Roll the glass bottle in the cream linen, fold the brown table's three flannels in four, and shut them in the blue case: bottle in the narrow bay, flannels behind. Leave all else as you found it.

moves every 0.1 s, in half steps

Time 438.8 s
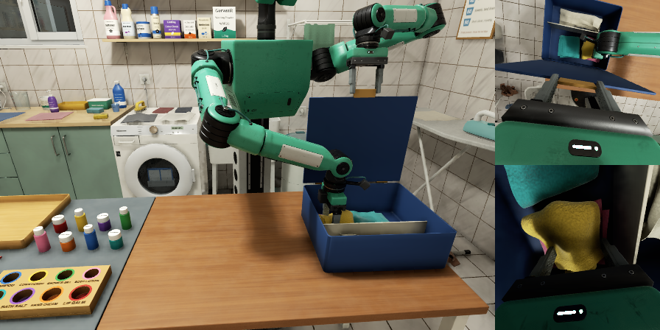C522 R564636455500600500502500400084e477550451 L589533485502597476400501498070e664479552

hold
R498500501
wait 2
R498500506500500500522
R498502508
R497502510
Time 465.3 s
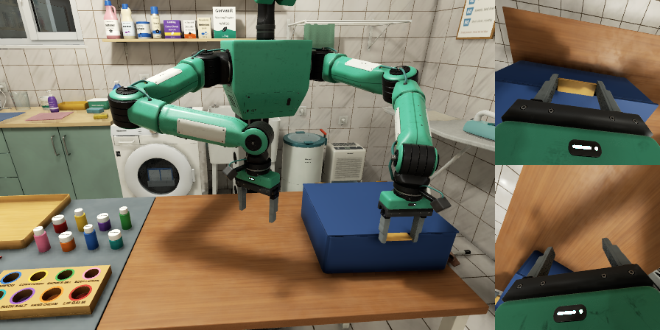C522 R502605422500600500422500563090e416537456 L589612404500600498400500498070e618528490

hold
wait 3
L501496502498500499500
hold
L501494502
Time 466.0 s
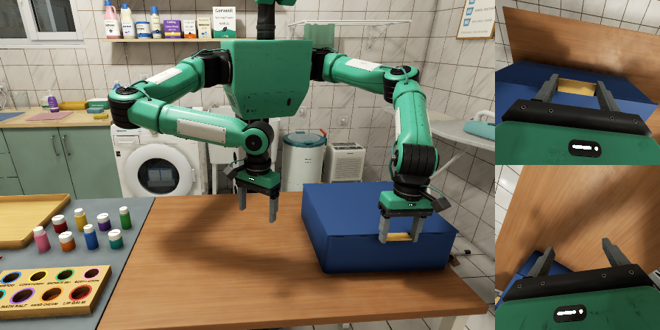C522 R502605422500600500422500563090e416537456 L589612404500600498400500498070e618528490

hold
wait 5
L501498502498502499530
hold
hold
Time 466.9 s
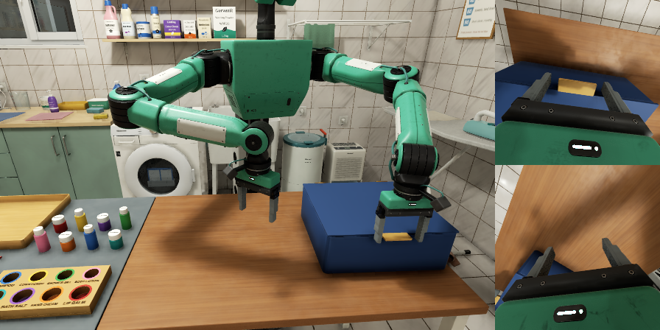C522 R502604422500600500422500563090e416537456 L590611404500600497400500499100e618528490

hold
L499494502
L499482502
L499466502
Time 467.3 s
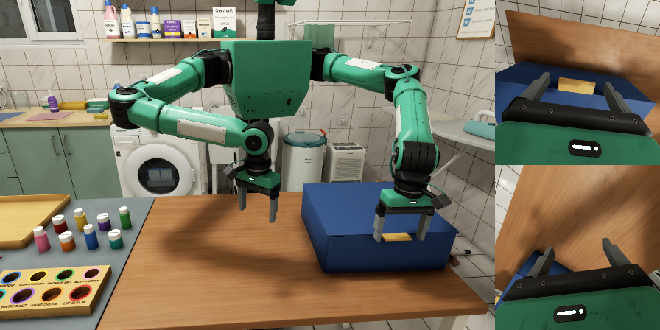C522 R502605422500600500422500563090e416537456 L590609404500600497400500499100e619527490

L501454502
L501440504
L500430506
L499426510
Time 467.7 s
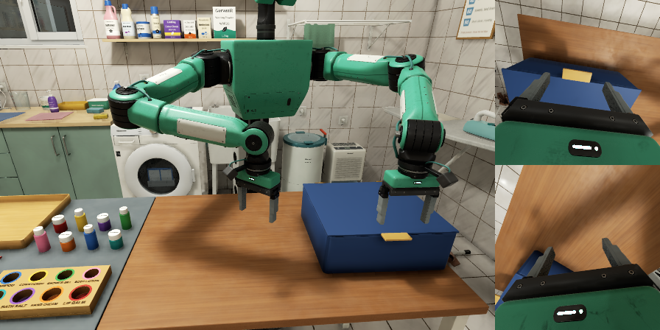C522 R502605422500600500422500563090e416537456 L590595404500600497400500499100e621519491

L500428515500498500500
L500434516
L500442515
L499454512
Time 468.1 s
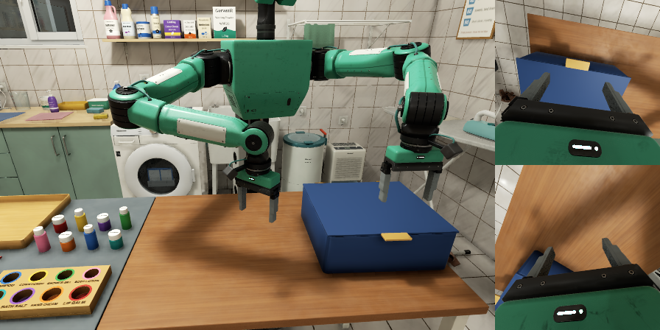C522 R502604422500600500422500563090e416537456 L590582407501600497400500498100e625511494

L499468510
L500484506
L501494504
hold
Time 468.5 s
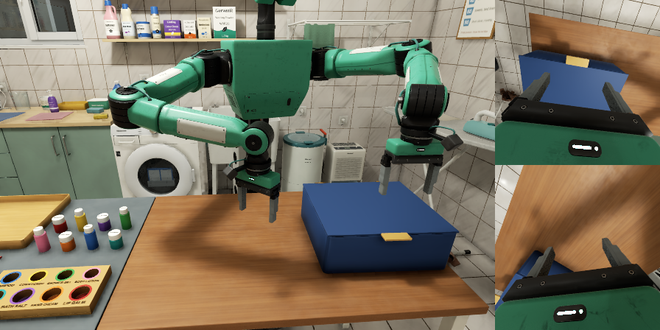C522 R502605422500600500422500563090e416537456 L589579408500600497400500498100e626508495

hold
hold
hold
hold
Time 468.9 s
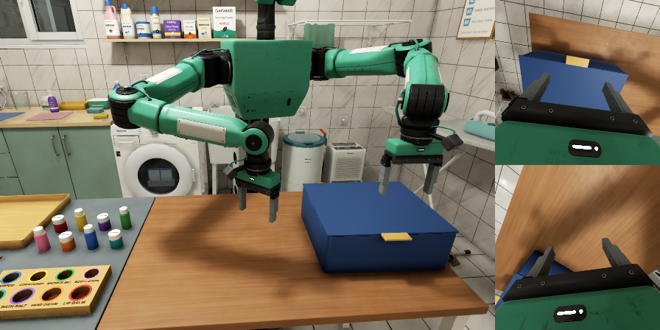C522 R502605422500600500422500563090e416537456 L589579408500600497400500498100e626508495

hold
hold
hold
hold
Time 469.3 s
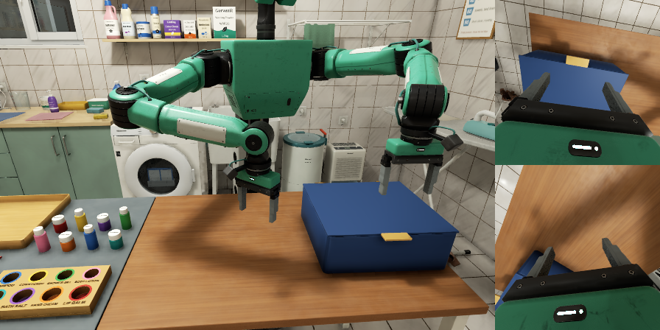C522 R502605422500600500422500563090e416537456 L589579408500600497400500498100e626508495

done
